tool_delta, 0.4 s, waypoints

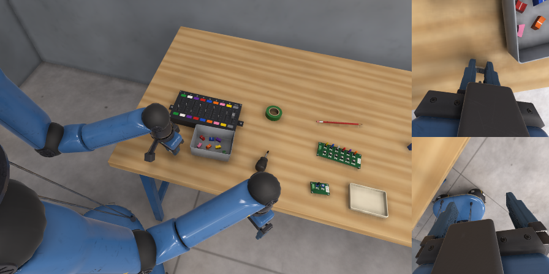R 149 818 262, 0 100 0, 59 0 -81, 94. L -88 829 509, 13 98 16, 80 0 -59, 19. Camera 1660, 2 83 56, 100 -3 0

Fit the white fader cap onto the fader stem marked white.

R500500499 L553478470495500527481
